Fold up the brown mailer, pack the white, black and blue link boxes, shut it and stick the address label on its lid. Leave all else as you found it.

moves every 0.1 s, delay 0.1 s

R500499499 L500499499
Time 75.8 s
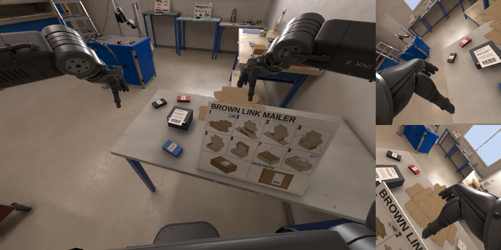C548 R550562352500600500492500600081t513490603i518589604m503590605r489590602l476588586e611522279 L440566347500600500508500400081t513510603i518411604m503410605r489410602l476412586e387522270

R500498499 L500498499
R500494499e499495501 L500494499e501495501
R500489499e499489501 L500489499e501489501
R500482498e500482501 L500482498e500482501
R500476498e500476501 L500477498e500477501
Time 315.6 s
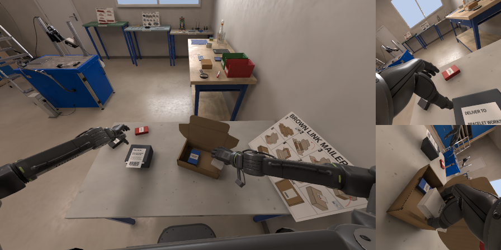C548 R538641324512594533414493551049t513511605i517572605m504572605r489573602l477569592e618575271 L416636357517597519524515404074t513504605i518417605m504417605r489417602l476416588e379575262

R474515527497487495500 L439527526498465494500e516514521
L441533527498469494500m500498500l500499499
L442538527498471495500
L446537525498473495500l500498499
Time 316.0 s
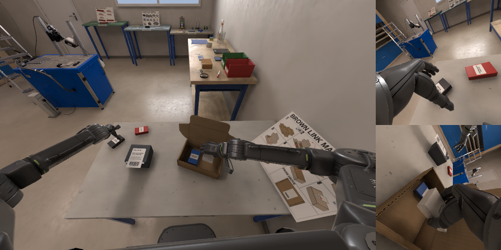C548 R528645334512594532406501535049t513511605i517572605m504572605r489573602l477569592e609578284 L393645366516596523565508424078t513506605i518415605m504415605r489415603l477417589e384579267

R501499499501500501500 L462527517499480497500
L480515508
hold
hold
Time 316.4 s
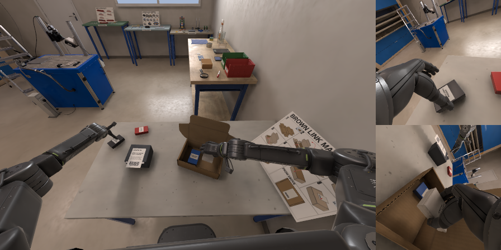C548 R527645334511594532406500534049t513511605i517572605m504572605r489573602l477569592e609578284 L381654372515596525579504439079t513506605i518415605m504415605r489415603l477415588e392584275

L501500499500499500500
L501500499
hold
hold
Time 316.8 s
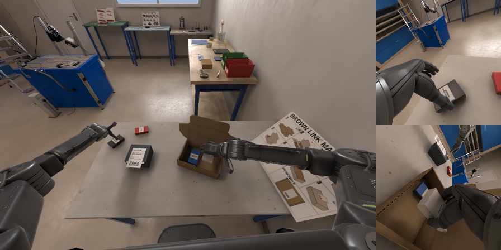C548 R527645334511594532406500534049t513511605i517572605m504572605r489573602l477569592e609578284 L381654372515596525580504440079t513506605i518415605m504415605r489415603l477415587e393585276

hold
hold
L501499499
L502499499
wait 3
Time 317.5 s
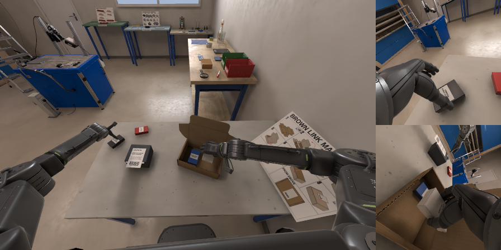C548 R527645334511594532406500534049t513511605i517572605m504572605r489573602l477569592e609578284 L381654372515596525580504440079t513506605i518415605m504415605r489415603l477415587e393585276

hold
R500516499 L500514498497498500500
R500534499 L500528498495496499500t500499500i500501500m500502500r500501500l500501501
R501549499 L501536499495496499500t500495501i500503501
R501551499e485523501 L501533499t500499500i500502500
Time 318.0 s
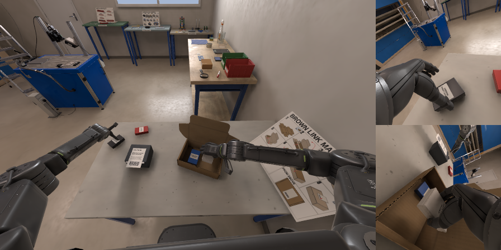C548 R528650335512594532406500534049t513511605i517572605m504572605r489573602l477569592e608581285 L381658372515596523581502441078t513506605i518416605m504415605r489415603l477415588e396586278

R501545498e486520501 L501525499t500498500r500503500l500502501
R500536497e488516501 L500517498t500492501i500504500m500503500r500506500l500504502
R500524497t500523495i501488499m500492499e490514500 L500509498t500497500i500503500m500505500r500503500l500502501
R500515498e494509499 Lt500498499i500504500m500505500r500504500l500503501
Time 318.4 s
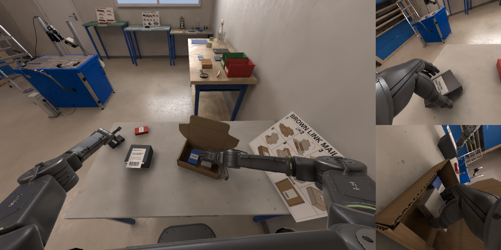C548 R527666334511594532406500534049t513511605i517572605m504572605r489573602l477569592e603588284 L381668372515597521582500443071t513502605i518419606m504417605r489418602l477418589e404591282

R500507499e496505500 Lt500500499m500504500l500502501
R500503499e498502501 L501499498t500501500i500499500m500501500
Re499501501 L501499498t500491501i500505500m500504500
Rt500518497i499491500m500494499r500498500 Lt500498500i500501500m500502500r500501500l500502501
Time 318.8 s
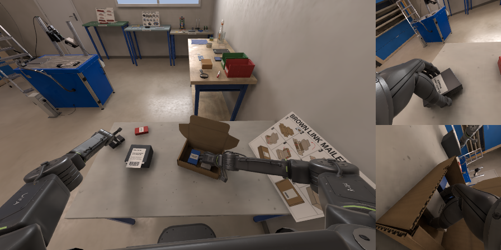C548 R527670334511594532406500534049t513511604i518572605m504572605r490573602l477569592e602590284 L381669372515597521582500443065t513499605i518422606m504422605r489422602l477422591e405591283

Rt500506500i500497500m500498500r500499500 Lt500498499i500503499m500504500r500504500l500503501
Rt500499500i500501500m500501500r500501500 Lt500500499i500502499l500503501
Rt500499500i500501500m500501500r500501500l500502500 Lt500499500i500501500
Ri500501500 Lt500490500i500506501m500505500r500505500l500504500
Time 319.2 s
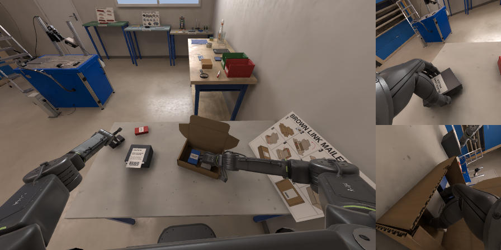C548 R528670334511594532406500534050t513510605i518573605m504573605r490573602l477569592e602590284 L381669372515597521582500443058t513496605i518425605m504425605r490424602l477424591e405591283

Rt500499500i500501500m500501500r500502500l500502500 Lt501482499i500510500m500507499
Rt500496500i500504500m500504500r500505500l500504500 Lt501478497i499512499m500508499l500503500
Rt500492500i500505500m500505500l500505500 Lt501479497r500503500l500503500
Rt500494500i500503500r500502500 Lt501477496i500512499m500508499l500505500
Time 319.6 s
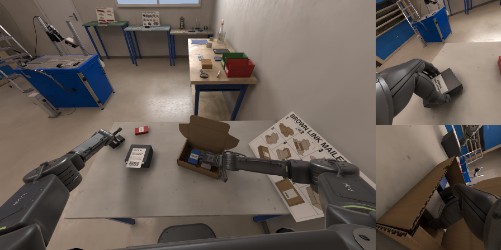C548 R528670334511594532406500534055t513507605i518575605m504575605r490576602l477572592e602590284 L381669372515597521582500443050t513491605i518429605m504429605r489428602l477428591e405591283

Rt500497500i499499500m499500500r500498500l500503499 Li500513499m500509499l500502500
Rm499497500 Lt500478496r500503499l500502500
Rt500501500 Lm500508499l500502500
Ri500499500
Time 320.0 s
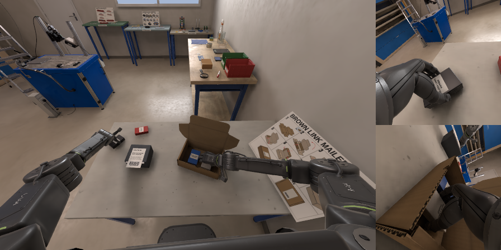C548 R528670334511594532406500534062t513502605i518577605m503577605r490577602l477576591e602590284 L381669372515597521582500443050t514491605i517429605m503429605r489429602l477430591e405591283

hold
Lt498477496r501503500l501502501
hold
hold
R500477499 L506476496502503500500r500503500l500501500
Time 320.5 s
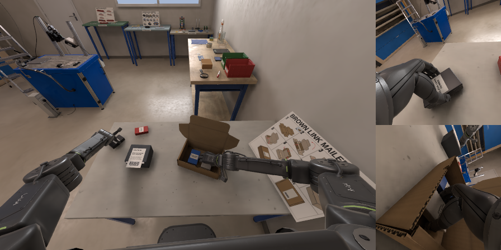C548 R528670334511594532406500534061t513503605i518576605m503576605r490576602l477575592e602590284 L381669372515597521582500443050t514491605i517429605m503430605r490430602l477430592e405591283

R501455499 L512453493504507501500
R504437497 L522436486508514502500e443470460
R508434493500501501500t500502500i500498500m500498500r500498500l500501500 L533434479510520503500
R518443486498507505500t500505500i500496500 L546443474509524503500
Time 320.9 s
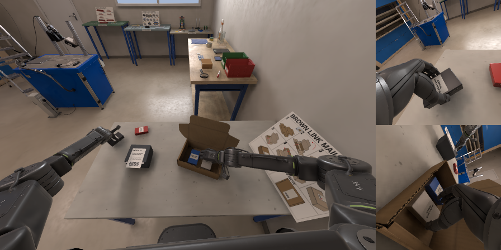C548 R528661334511594532406499535060t513503605i518576605m503575605r490576602l477575592e606584283 L383661371515596523580502440050t513491605i517429605m503430605r489430602l477430592e394587275

R530456480497515510500t500501500i500497500l500499500 L557455473507527503500
R542471473495523515500t500502500i500498500r500497500 L565469474504527503500
R551482468495527517500t500509500i500494500m500496500r500496500l500496500 L570480474501527503500
R555488465495529518500t500504500i500497500r500496500 L573488474499526503500
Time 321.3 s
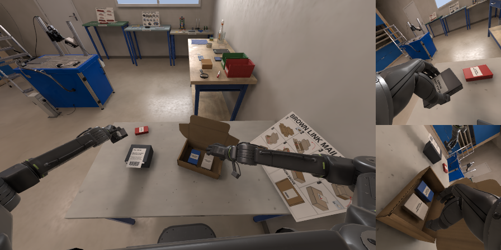C548 R536642329507595529412492547055t513505605i518573605m503574605r490574602l477574592e616575275 L401642364518594528558513420050t513491605i517429605m503430605r489430602l477430592e383579264

R558491463495529519500t500505500i500496500m500498500r500496500l500496500 L574491474499526503500e500498502
R558491463495529519500t499500500m500498500r500498500l500498500 L574493475499525503500e504500507
R555492464495527518500t500504500i500497500r500498500 L574495477499525502500e507503511
R539494473496519513500t500512498i500493499m500496499 L574497478499524501500e510507513
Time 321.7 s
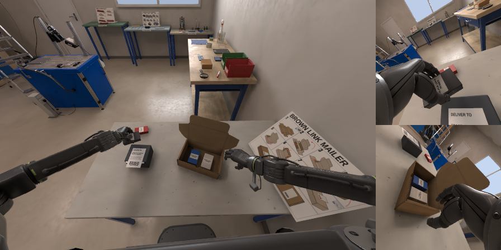C548 R551639320497597524432481570046t513511605i517569605m503571605r490570602l477570592e626564256 L421639357521595523536514408050t513491605i517429605m503430605r489430602l477430592e382579264

Rt500501500i500499500m500499500 L574498479500523500500e513509517
Rt500496500i500502500m500499500 L575498480500522500500e516510519
L574499480500522500500e519511522
L574499480500522499500e523511524
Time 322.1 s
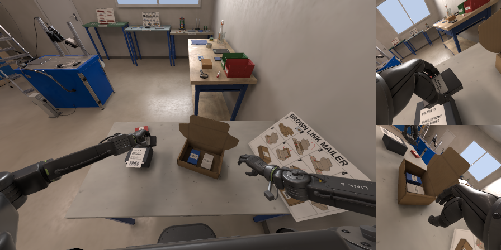C548 R563637312488597521451475584039t513515604i517565605m503568605r490568602l477570592e628554249 L449638349524596516507514401050t513491605i517429605m503430605r489430602l477430592e385581269

L573499480500522499500
L574499483499518500500
L574500485497514500500t498477496m501507499
L575500487496510501500e546514534
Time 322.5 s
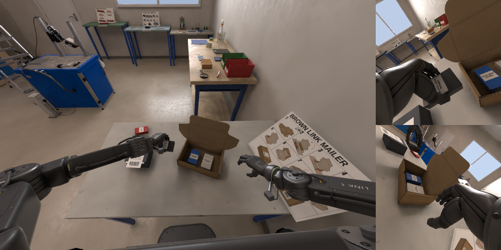C548 R563638312488597521451476584044t513511605i518567605m503568605r490568602l477570592e628554249 L473638343527596509483514402050t513491605i517429605m503430605r489430602l477430592e394586277

L575500488495508501500e551512534
L575500489495507501500e555510533
L573502490495507501500e559509529
L567510496494506502500e560508524
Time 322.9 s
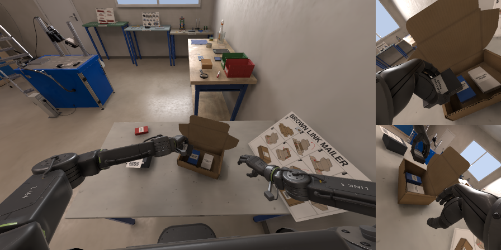C548 R563638311488597521451476584044t513511605i518567605m503568605r490568602l477570592e628554249 L498639339527596501473508404050t512492605i517429605m504430605r489429602l477429592e410590288

L557517502493505502500e557506519
L537515504
L518508503
hold
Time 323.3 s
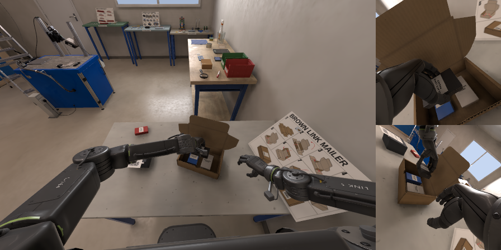C548 R563638311488597521451476584044t513511605i518567605m503568605r490568602l477570592e627554249 L518644338524597492466500406050t512492605i517429605m504430605r489429602l477429592e428592295

L499500499
R499499498
hold
hold
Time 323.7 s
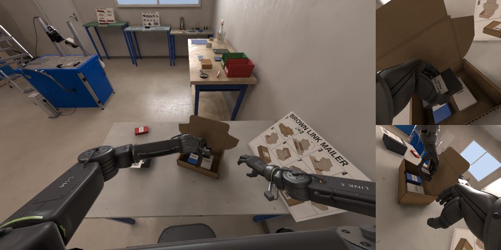C548 R563637311488597521451476584044t513511605i518567605m503568605r490568602l477570592e628554249 L520644339524597491466500406050t512492605i517429605m504430605r489429602l477429592e429593295

hold
hold
L497499499t500477496r500503500
hold
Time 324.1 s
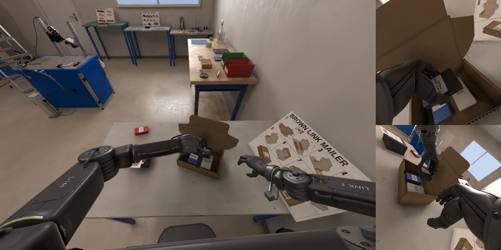C548 R563638311488597521451476584044t513511605i518567605m503568605r490568602l477570592e627554249 L519644339524597491466500406050t512492605i517429605m504430605r489429602l477429592e429593295

hold
L499499499500501500500
hold
hold
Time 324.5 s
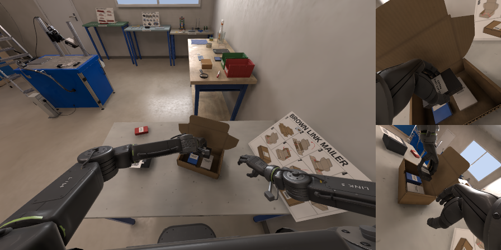C548 R563638311488597521451476584044t513511605i518567605m503568605r490568602l477570592e628554249 L519645339524597491466500406050t512492604i517429605m504430605r489429602l477429592e429593295

L499498499500500500500
L499504499
L499515499
L499526498
L498532498
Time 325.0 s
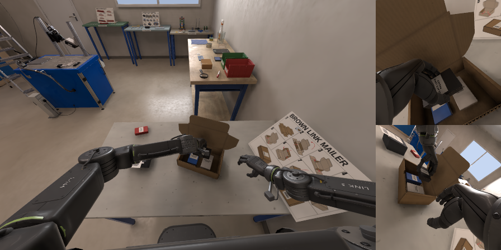C548 R563638311488597521451476584044t513511605i518567605m503568605r490568602l477570592e628554249 L519646339524597491466500406050t512492604i517429605m504430605r489429602l477429592e429593295

L498532498
L498531498t501477496l499501500e508511494
L499525498
L499518498
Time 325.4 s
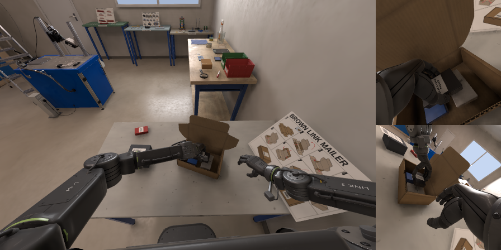C548 R563638311488597521451476584044t513511605i518567605m503568605r490568602l477570592e628554249 L519658339524597491466500406050t512492604i517429605m504430605r489429602l476429591e432598292

L499511499t500488499i500506500m500504500r500501500l500501500
Lt499500500i500501500m500501500r500499500l501500500
Lt500501500i500499500m500499500l500499500
Lt500501500i500498500m500498500r500498500l500499500
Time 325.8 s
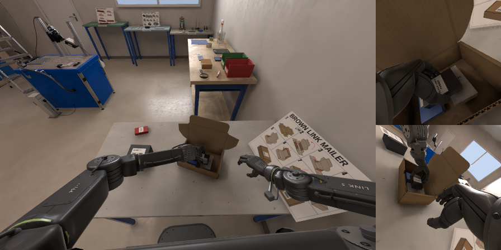C548 R563638311488597521451476584044t513511605i518567605m503568605r490568602l477570592e627554249 L519662339524597491466500406052t512494605i517429605m503429605r489429602l477429591e433600291

Lt500501500i500497500m500497500r500497500l500498500
Lt500502500i500497500m500497500r500497500
Lt500505500i500496500m500496500r500496500l500494499
Lt500504500
Lt500502500
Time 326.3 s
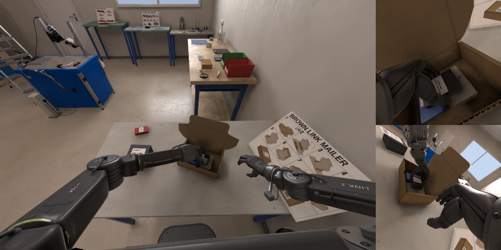C548 R563638311488597521451476584044t513511605i518567605m503568605r490568602l477570592e628554249 L519662339524597491466500406058t512496605i517425605m503425605r489425602l477426591e433600291

Ll500499500
hold
hold
L496475497
L491452494501501500500t500497500i500502500m500503500r500502500l500502501
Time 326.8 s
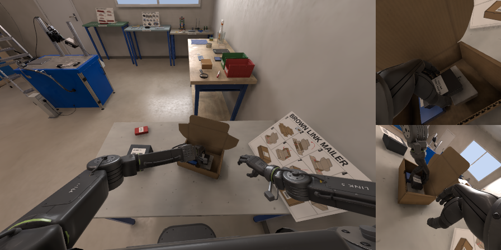C548 R563638311488597521451476584044t513511605i518567605m503568605r490568602l477570592e628554249 L519662339524597491466500406062t512498605i517423605m503424605r489424602l477422591e433600291

L476446489506502501500t501496500m500501500e463480504
L461458483511504502500t501490500i500505500m500503499r500505500l500505501e452484494
L447474479516506503500t500497500m500504500e442488483
L440482477518507503500t500496500i500502500m500502500r500505500l500505500
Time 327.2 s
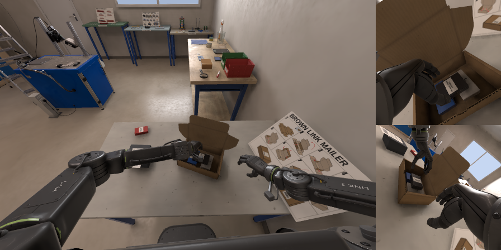C548 R563638311488597521451476584044t513511605i518567605m503568605r490568602l477570592e627554249 L511647336523597498464507407053t513492605i517427605m503426605r489427602l477426592e423595292

L437487476518507504500t500489499i500506500m500505500
R500499499500501500500 L436489475518507504500t500496500i500504500m500504500r500504500l500504500
L435489475518507504500t500498500i500505500m500505500r500504500l500503500
L438490477517507504500t499500500i500501500m500501500e446483452
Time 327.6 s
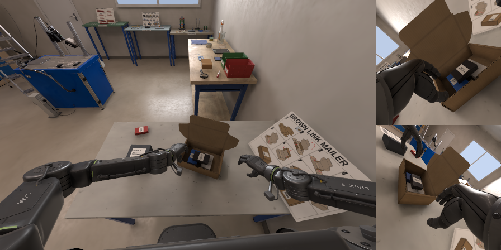C548 R563637311488597521451476584044t513511605i518567605m503568605r490568602l477570592e628554249 L491642329519597517456524413041t513485604i517432605m503431605r489432602l477431592e403592281

L455492483512505503500t500492499i500504500m500501500e462484465
R499500499 L475496490t500499500i500501500e480490481
Lt500502500i500501500m500502500e493496493
L499500499501500500500
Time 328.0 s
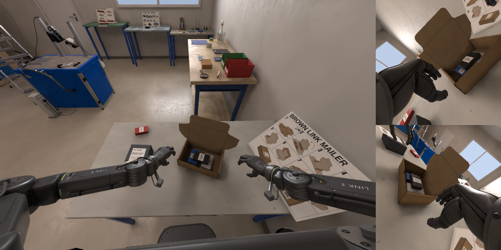C547 R563637312488597521452476584044t513511605i518567605m503568605r490568602l477570592e628554249 L478640325518594529451534420036t513482604i517435605m503432605r489434602l477432592e389588269

L500500499
hold
hold
hold
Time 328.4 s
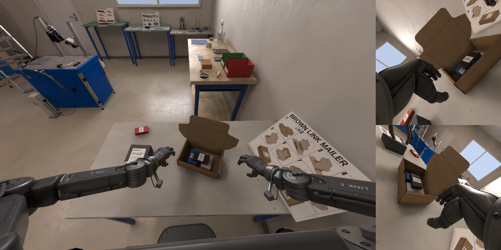C548 R563638312488597521452476584044t513511605i518567605m503568605r490568602l477570592e628554249 L477640324518594529451534420039t512486604i517435605m504434605r489434602l477432592e388588268

B500502496
B501506485
B502512469
B504519453
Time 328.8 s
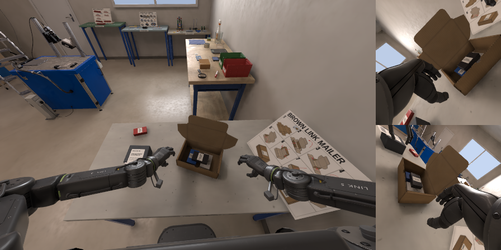C548 R563638312488597521452476584044t513511605i518567605m503568605r490568602l477570592e627554251 L477640324517594529451534420039t512486604i517435605m504434605r489434602l477432592e388588267

B505525440
B506528432
B507529427
B507529427
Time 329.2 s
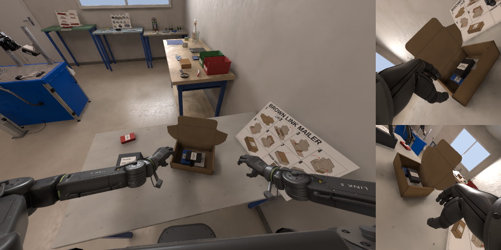C547 R563638312488597521452476584044t513511605i518567605m503568605r490568602l477570592e629554253 L477640324518594529451534420039t512486604i517435605m504434605r489434602l477432592e389588265

B506527432
B505524441
B504519454
B503512470
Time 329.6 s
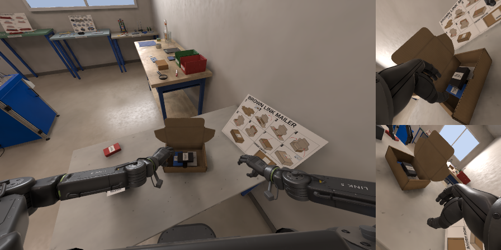C548 R563638312488597521452476584044t513511605i518567605m503568605r490568602l477570592e629554251 L477640324518594529451534420039t512486604i517435605m504434605r489434602l477432592e389588266

B501505487
hold
hold
hold
